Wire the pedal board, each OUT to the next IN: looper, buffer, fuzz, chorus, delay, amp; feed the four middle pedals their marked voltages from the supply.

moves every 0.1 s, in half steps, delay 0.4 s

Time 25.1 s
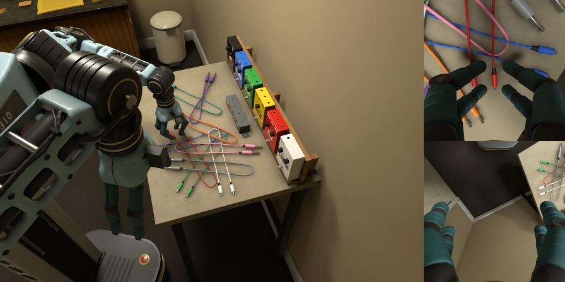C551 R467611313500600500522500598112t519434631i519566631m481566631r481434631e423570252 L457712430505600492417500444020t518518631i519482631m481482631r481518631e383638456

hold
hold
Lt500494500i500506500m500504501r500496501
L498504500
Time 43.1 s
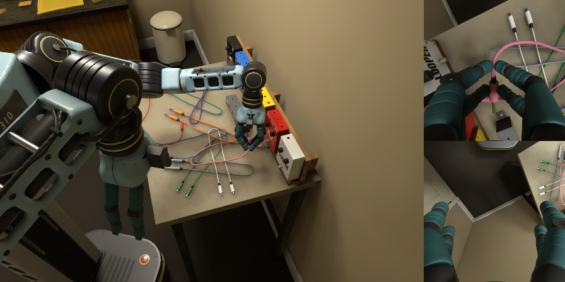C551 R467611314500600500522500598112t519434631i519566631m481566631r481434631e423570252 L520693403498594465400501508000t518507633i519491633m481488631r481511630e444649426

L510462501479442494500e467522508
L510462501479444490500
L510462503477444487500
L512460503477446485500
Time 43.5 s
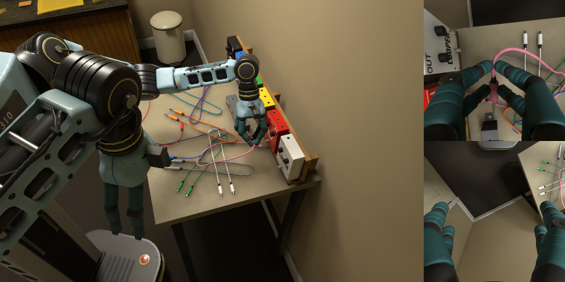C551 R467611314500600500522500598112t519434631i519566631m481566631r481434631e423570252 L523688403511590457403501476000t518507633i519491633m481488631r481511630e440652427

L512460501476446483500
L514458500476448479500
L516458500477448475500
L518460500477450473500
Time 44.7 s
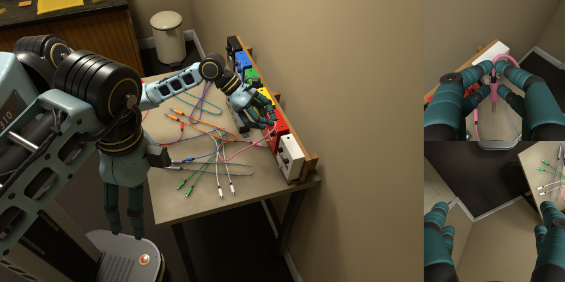C551 R467611314500600500522500598112t519434631i519566631m481566631r481434631e423570252 L533669403574556463455501411000t518507633i519491633m481488631r481511630e421668418

L541506491488470446500
L541512491492472445500
L537518490494474449500
L525516497496480463500
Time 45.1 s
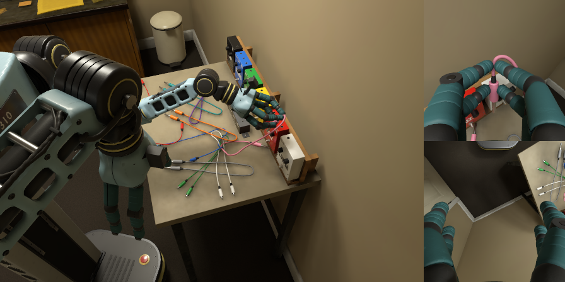C551 R467611313500600500522500598112t519434631i519566631m481566631r481434631e423570252 L540666403591532475473502404000t518507633i519491633m481488631r481511630e416671407

L510512499
L502506500499494490500
hold
hold
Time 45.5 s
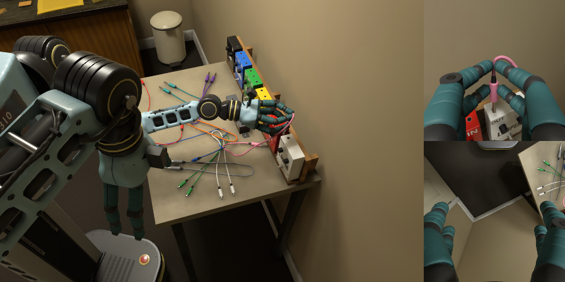C551 R467611313500600500522500598112t519434631i519566631m481566631r481434631e423570252 L547667402599504488488502401000t518507633i519491633m481488631r481511630e416672405

hold
hold
L498504500t501478488i500530482m500526487r500476487
L498512500t501473483i500537473m500533479r500468479
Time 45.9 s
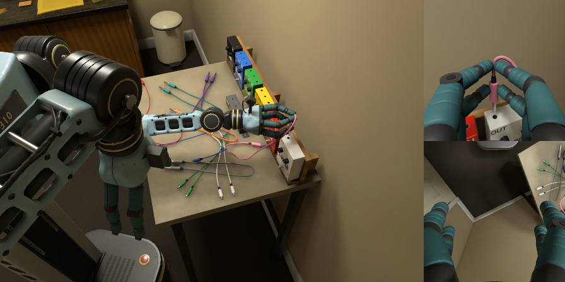C551 R467611313500600500522500598112t519434631i519566631m481566631r481434631e423570252 L548669402600497492492502400000t518507633i519491633m481488631r481511630e416672406

L496518500t501472482i500538472m500534478r500467478
L496520500500500502500i500539472m500534477
L498522498
L498524498
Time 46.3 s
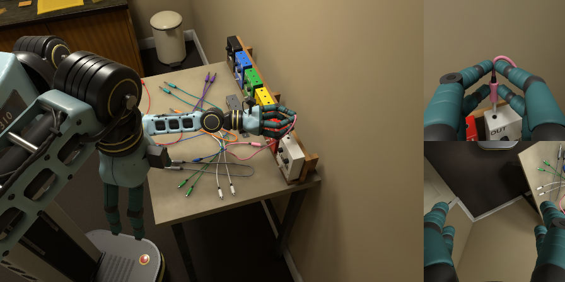C551 R467611313500600500522500598112t519434631i519566631m481566631r481434631e423570252 L548669402600497492492502400000t518507633i519491632m481488631r481511630e416671407

L500528498
L500530498
L502532500
L502534500
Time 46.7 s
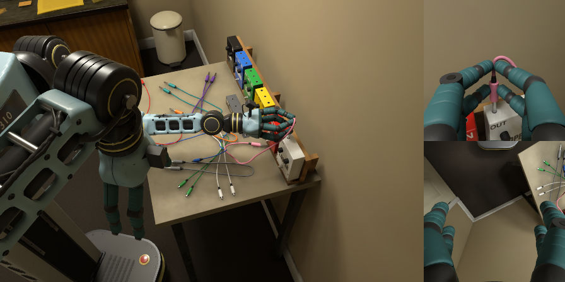C551 R467611313500600500522500598112t519434631i519566631m481566631r481434631e423570252 L548673402600498492492502400000t518507632i519491632m481488631r481511630e416671409

L502530500
L504530498500500502500
L504532498
L504524500
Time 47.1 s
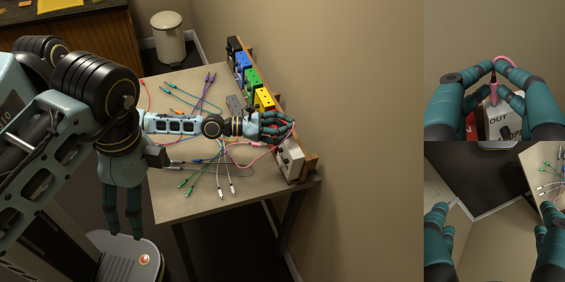C551 R467610313500600500522500598112t519434631i519566631m481566631r481434631e423570252 L548676402600497492492502400000t518507632i519491632m481488630r481511630e417670412

hold
hold
L504516498
hold
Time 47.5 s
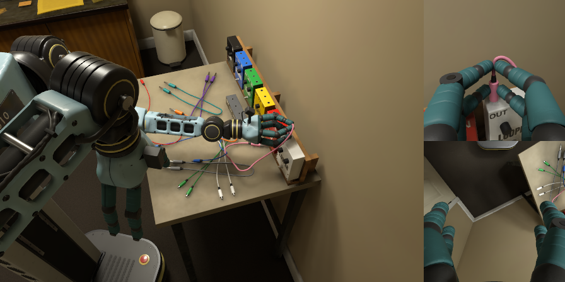C551 R467610313500600500522500598112t519434631i519566631m481566631r481434631e423570252 L548679402600497493493502400000t518507632i519491632m481488630r481511630e418669414

hold
L502508498
L500502500
L498498500
L498496500
L498494500
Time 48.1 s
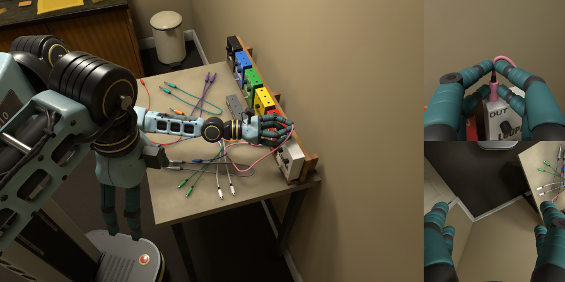C551 R466610313500600500522500598112t519434631i519566631m481566631r481434631e423570252 L548679402600497493493502400000t518507632i519491632m481488630r481510630e418669414

hold
hold
hold
Li500538472m500534478
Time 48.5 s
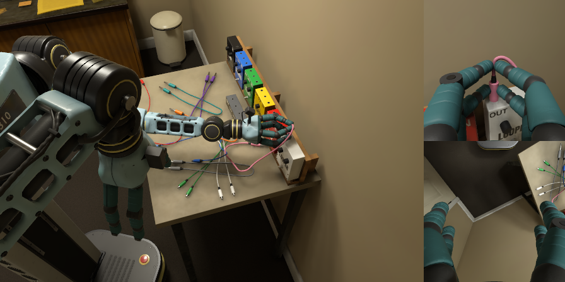C551 R467611313500600500522500598112t519434631i519566631m481566631r481434631e423570252 L548679402600498492492502400000t518507632i519491632m481488630r481510630e417670413

Lt501481488i500529481m500526485r500476486
L500496500t501498496i500508494m500508496r500493497
Lt501510498i500492498m500494500r500507500
Lt501512499i500489499m500492500r500508501
L498498500t500512500i500487500m500492501r500509501
Lt500508501i500493501m500495501
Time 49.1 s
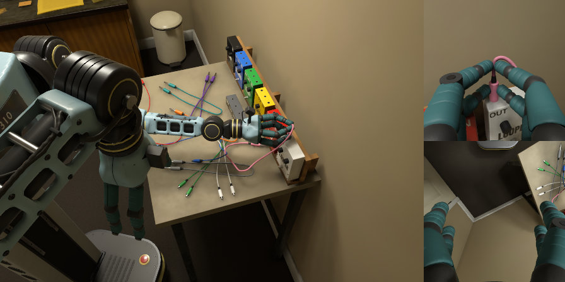C551 R467611313500600500522500598112t519434631i519566631m481566631r481434631e423570252 L548679402600498492492502400000t518508632i519491632m481488631r481511630e417670413

Lm500499500r500502500
Lt500504501
Lt500504501i500501500r500499500
Lr500499500
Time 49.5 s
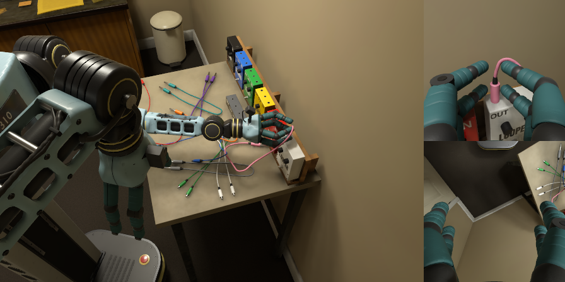C551 R467611314500600500522500598112t519434631i519566631m481566631r481434631e423570252 L548679402600498492492502400020t518518630i519481631m481481631r481519631e417670413

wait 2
L474492497500504502500t501504501
L454488499501508508500
L442484499504518519500t501503502
L444484500505526529500
L448484500508534537500t500502501
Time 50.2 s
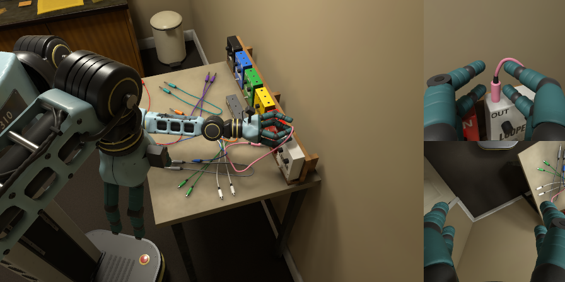C551 R467611314500600500522500598112t519434631i519566631m481566631r481434631e423570252 L547679402600498492492502400022t518519631i519481631m481481631r481519631e416670413

L456488501509538541500t499498499
L460490500513542542500e506468587
L464492498515542542500e518460595
L462494494518544540500e526452591
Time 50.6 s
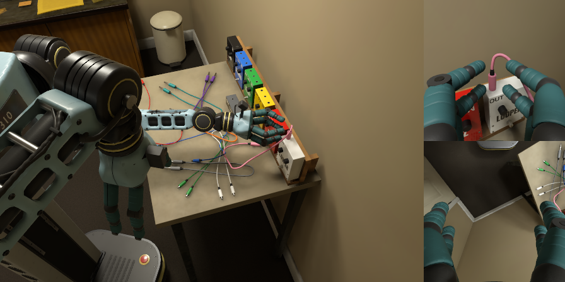C551 R467610313500600500522500597112t519434631i519566631m481566631r481434631e423570252 L539677402597511481480502402025t519522632i519481631m481481631r481519631e409671415

L461494492520544540500t500499500
L461494492520546538500
L461496490522546537500
L461496490524548533500
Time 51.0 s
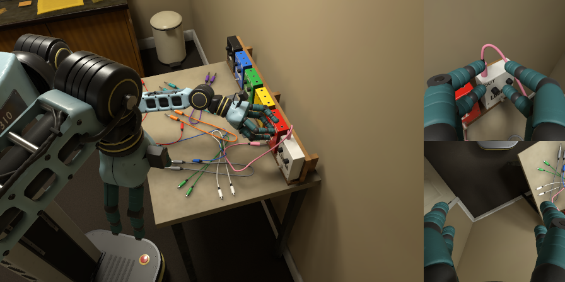C551 R467611314500600500522500598112t519434631i519566631m481566631r481434631e423570252 L533677401586534462459502409023t518520631i519481631m481481631r481519631e410666428

L461498488525548531500
L461498488525550527500
L461500486527550525500
L461502486528552521500
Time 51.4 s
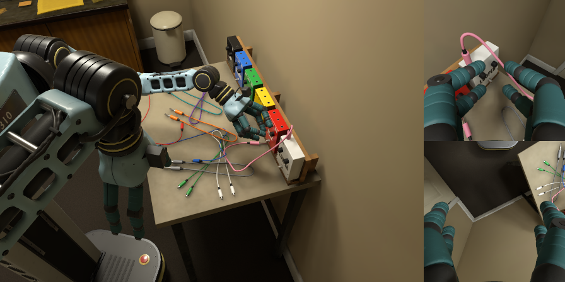C551 R467611314500600500522500598112t519434631i519566631m481566631r481434631e423570252 L527677400566555449438502422022t518519631i519481631m481481631r481519631e415658438

L461502486528552519500
L462504484526552517500
L460506483526552515500
L460506483527554511500
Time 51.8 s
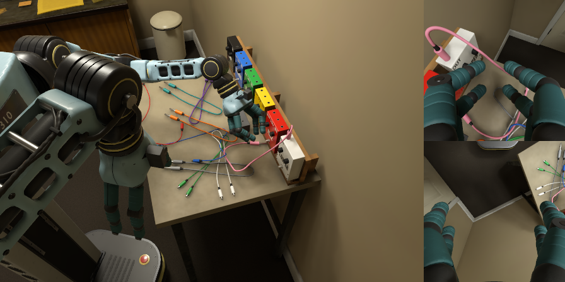C551 R467611314500600500522500598112t519434631i519566631m481566631r481434631e423570252 L521678397543570443419501441022t518519631i519481631m481481631r481519631e423651443

L460506483525554509500
L462508482525556507500
L462508484524556505500
L462510484524556503500
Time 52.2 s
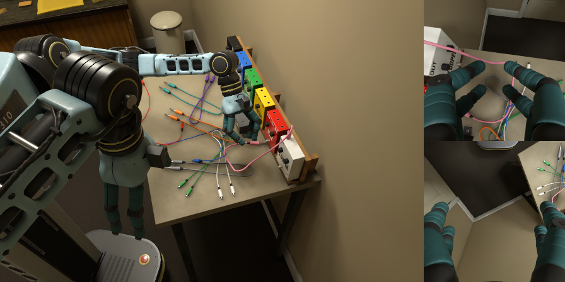C551 R467611314500600500522500598112t519434631i519566631m481566631r481434631e423570252 L514679395520581445406501467022t518519631i519481631m481481631r481519631e430647443

L462510484522556500500
L462512484520556498500
L462512484521558496500
L462514484519558496500
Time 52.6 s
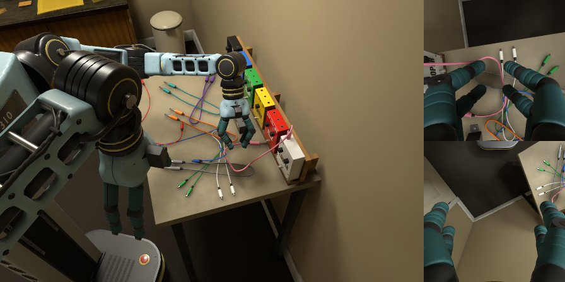C551 R467611314500600500522500598112t519434631i519566631m481566631r481434631e423570252 L508681392502588453400501497022t518519631i519481631m481481631r481519631e435644441

L464514484517558494500
L463516486517558494500
L465516488515558494500
L465516488513558491500
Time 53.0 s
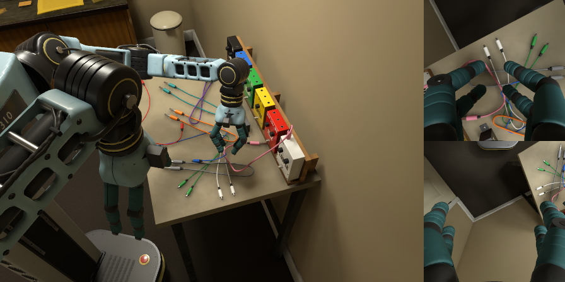C551 R467611314500600500522500598112t519434631i519566631m481566631r481434631e423570252 L502683390490593465404501528022t518519631i519481631m481481631r481519631e438643440

L467518490513558491500
L467520490511558491500
L471520493511558491500
L473520493509558489500
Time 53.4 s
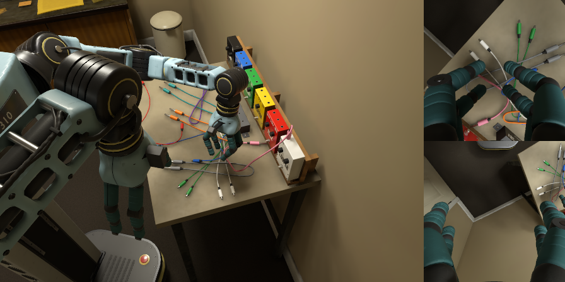C551 R467611314500600500522500598112t519434631i519566631m481566631r481434631e423570252 L497686389485596477418501557022t518519631i519481631m481481631r481519631e439643439

L474522495507558489500
L474524495505560489500
L476526497505560491500
L480526500505560491500
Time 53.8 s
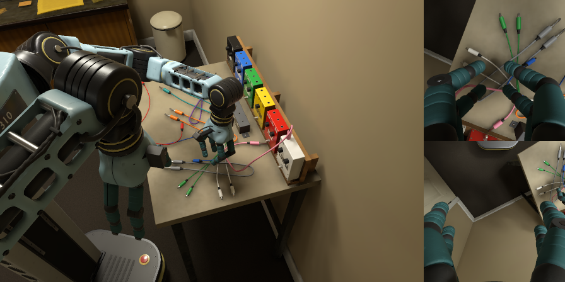C551 R467611313500600500522500598112t519434631i519566631m481566631r481434631e423570252 L492689388484598488440500580022t518519631i519481631m481481631r481519631e439643439

L482526500503558488500
L486526500501558488500
L488528503501558488500
L489528505501560488500
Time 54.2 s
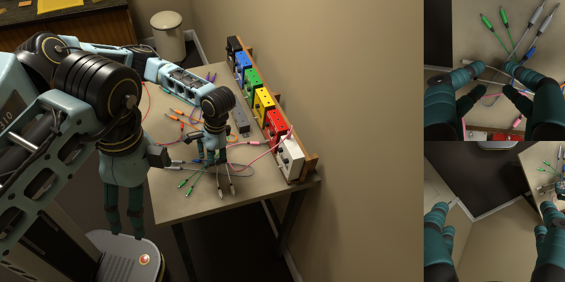C551 R467611314500600500522500598112t519434631i519566631m481566631r481434631e423570252 L489694387487599496469500595022t518519631i519481631m481481631r481519631e438643440

L493528505501556490500
L493520505501542492500
hold
hold
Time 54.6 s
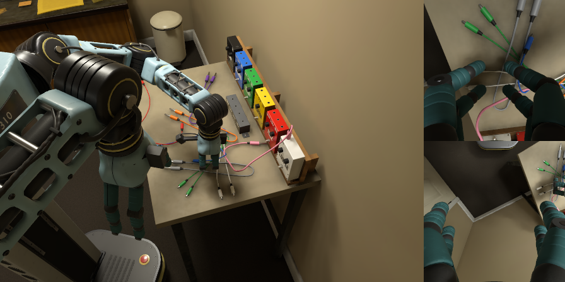C551 R467611313500600500522500598112t519434631i519566631m481566631r481434631e423570252 L487698388493600500501500600022t518519631i519481631m481481631r481519631e437642442

hold
hold
hold
B500504500
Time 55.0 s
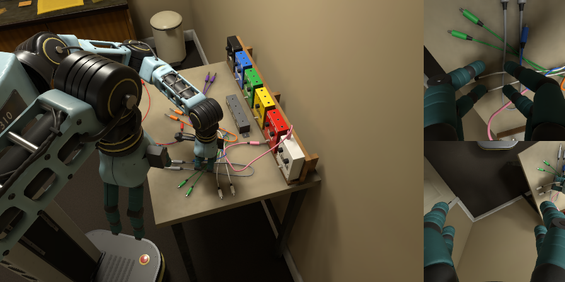C551 R467611314500600500522500598112t519434631i519566631m481566631r481434631e423570252 L487701389496600501519500598022t518519631i519481631m481481631r481519631e436642443

L498498498 B499515500
B497529500
B496540499
B496545499
B496543500
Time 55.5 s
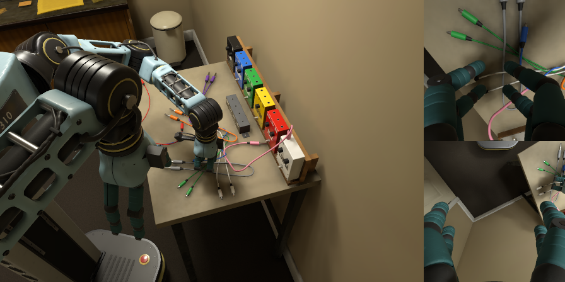C551 R467611314500600500522500598112t519434631i519566631m481566631r481434631e424570255 L487701390496600501519499598022t518519631i519481631m481481631r481519631e436642446

B497534500
L497496492500500500500 B498519500
hold
hold
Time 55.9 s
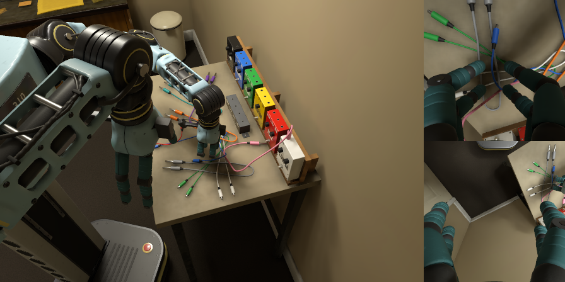C551 R470610333500600500522500597112t519434631i519566631m481566631r481434631e426570273 L490701408496600501519500598022t518519631i519481631m481481631r481519631e439642464

hold
L500500504
hold
hold
